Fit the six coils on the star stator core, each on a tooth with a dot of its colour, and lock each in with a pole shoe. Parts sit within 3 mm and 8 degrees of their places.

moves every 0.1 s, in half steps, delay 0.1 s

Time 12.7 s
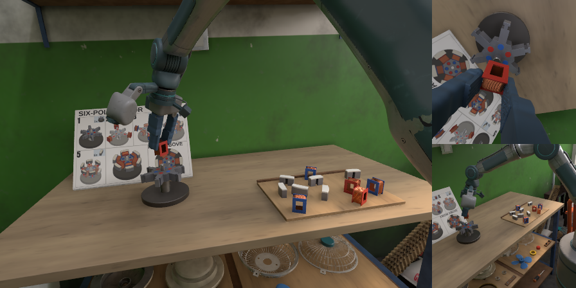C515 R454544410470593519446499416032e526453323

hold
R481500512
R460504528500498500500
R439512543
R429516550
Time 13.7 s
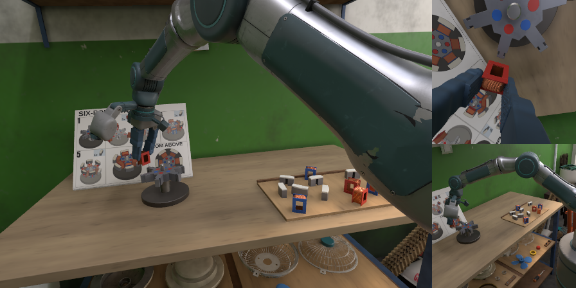C515 R435557423470594518447499415032e511472337

R504546499
R503526497
hold
hold
hold
R506494497
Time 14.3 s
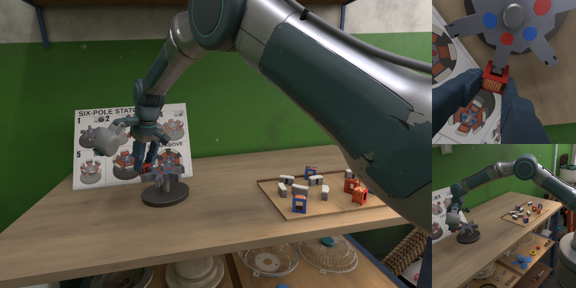C515 R436566423469593518447499415032e510475339

R510494496
R514494492501502499500
R517496489
R519494488
R521494488
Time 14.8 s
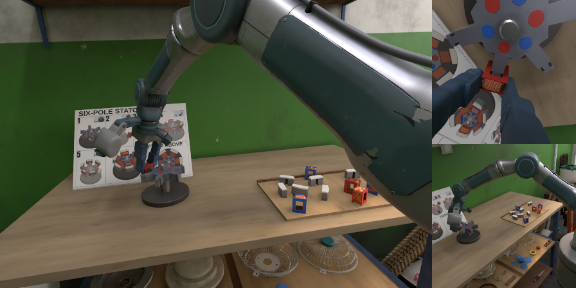C515 R438566422470594519446500416032e511473338

R523494486
R524494485
R524494485
R523494486
R516494490
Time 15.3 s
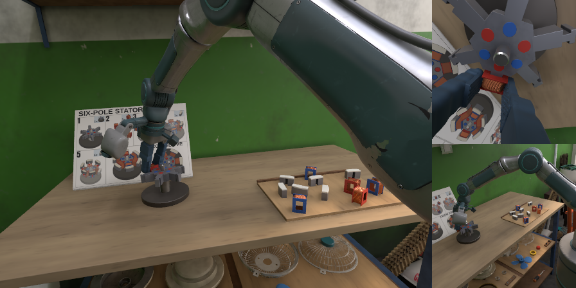C515 R444566418470594519446500416032e515468335

hold
R507494496500500500500
hold
hold
R507494496500500500510
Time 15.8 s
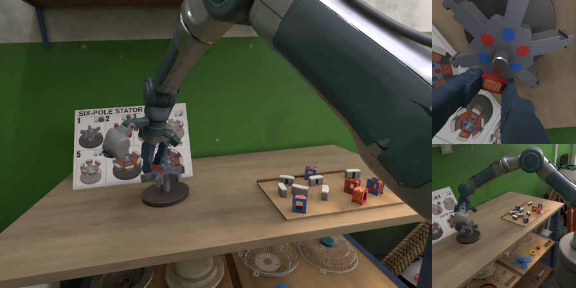C515 R444566418469593519447500415032e516467335

R507494496500500500507
hold
hold
hold
R500500497
R497496497
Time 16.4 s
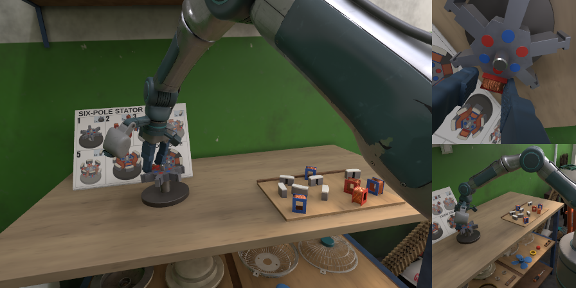C515 R444565418469593519447499415039e516466334

R499476496
R501450496
R511426495
R527420490500502497500
R562444484501506496500
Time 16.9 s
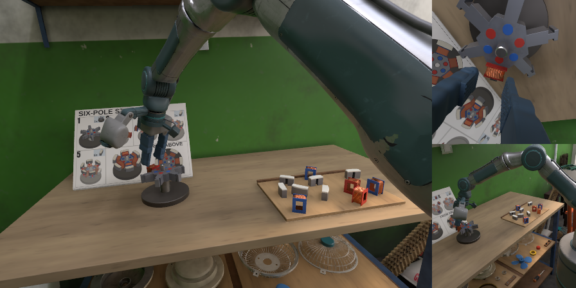C515 R445557417469593519447500415039e518464332

R594480476503508494500
R611500473502508493500
R612502472502508493500
R612504472503508492500
R612504472503508492500
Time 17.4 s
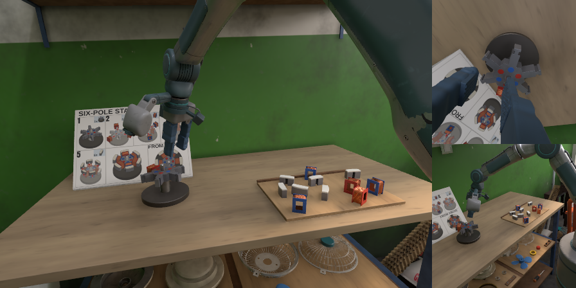C515 R464550412474594522442503418039e530451322

R611504471502510490500
R612504472500510492500
R612504472502508493500
R612504472503508494500
R611504471501508496500
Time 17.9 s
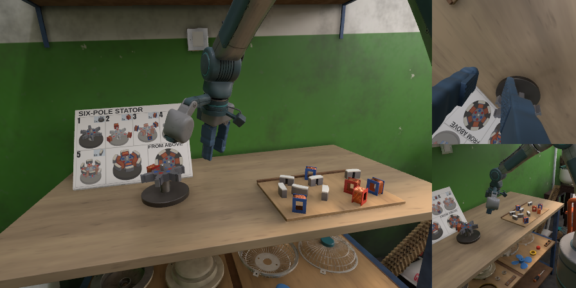C515 R494552405482595526436509423039e543443312

R611504471500508497500
R612504472500508497500
R609504472500510497500
R609504472500508500500
R609504472500508500500
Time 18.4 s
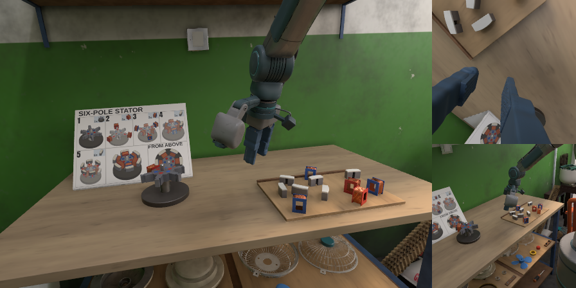C515 R525554396486595528431511429039e553438302

R611504471499508501500
R611504471499508501500
R609504472497508503500
R608504470497506503500
R609504472499506504500
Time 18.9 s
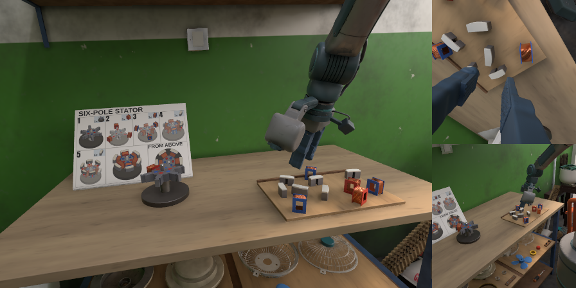C515 R551555389485595529426509433039e561436294

R609504469497508506500
R609506469496508504500
R606508472497508503500
R601518477497506503500
R588530484497506503500
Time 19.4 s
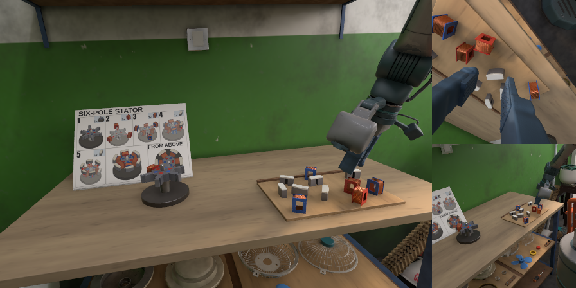C515 R582557381481594528422503438039e568436294

R552544497497504503500
R517548506
R500532506
R499510501
hold
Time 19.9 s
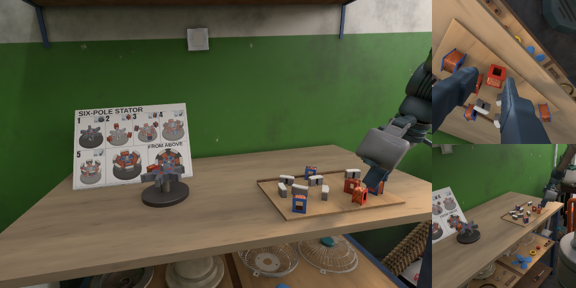C515 R594567380479594527420499440039e575439303

hold
hold
hold
R496498499
R494498500
hold
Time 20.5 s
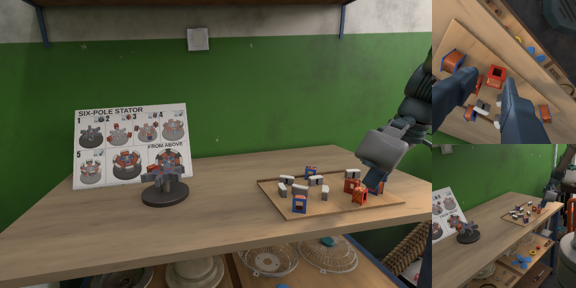C515 R594567380479594527420500440039e575439303

hold
hold
R493512501
R489528505500502500500
R487538507
R490536507
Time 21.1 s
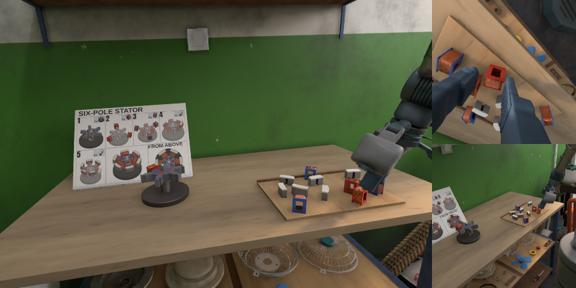C515 R593570381480594527420500440039e576440305

R490532507
R491528506
R494516503
hold
hold
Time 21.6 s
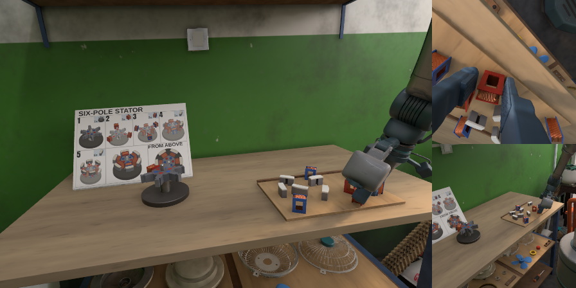C515 R591579383480594527419500441039e578443312

R499496499501500499461
hold
R499498499500500500500
hold
R500494497
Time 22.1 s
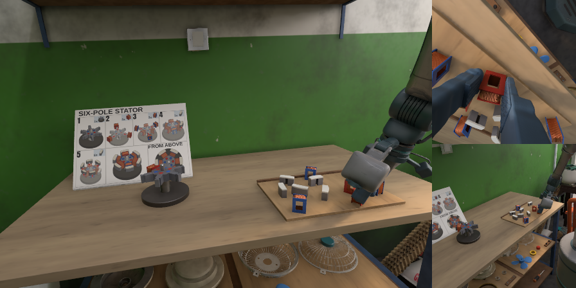C515 R591578383480594528420500441032e578443312

R500480497
R499460499
R499440499
R499432499
R499440499
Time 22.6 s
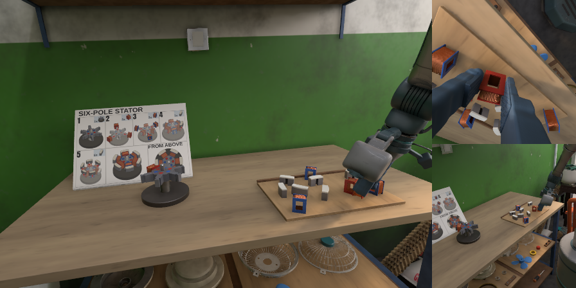C515 R591571383480594528419500441032e576441307

R499456499
R499474499
hold
hold
hold
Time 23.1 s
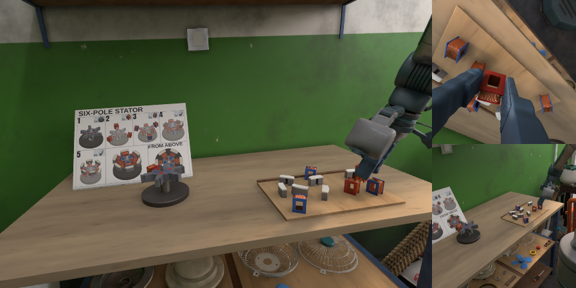C515 R591562383480594527420500441032e573438301

R473494507504492496500
R446490516506482492500
R422488526506474486500
R409486533507470485500
R402486534509468483500
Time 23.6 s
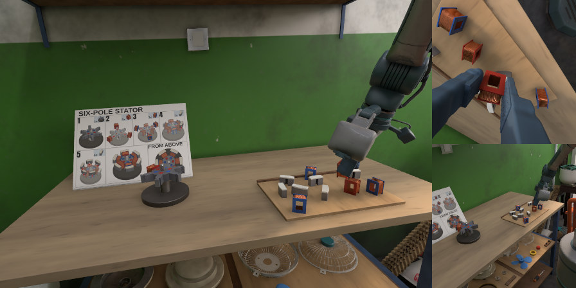C515 R579561388483595528429508430032e569438300

R401484532507468485500
R401484532506466486500
R401484532504466487500
R401486532502466487500
R401486532499464490500
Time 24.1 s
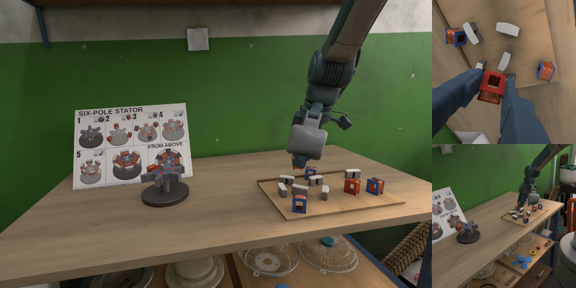C515 R553557397489595528455521413032e561438302

R402486534497464491500
R403486533496464496500
R405486528494466497500
R408488528493466498500
R410488528490466501500
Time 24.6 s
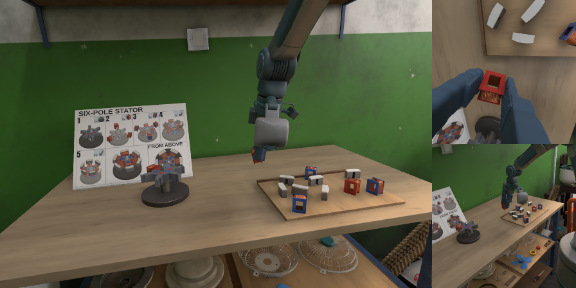C515 R528555406488597520487518403032e553442312

R412488527489468503500
R415488524487468507500
R419488523487468510500
R422488523489470511500
R420488524489470511500
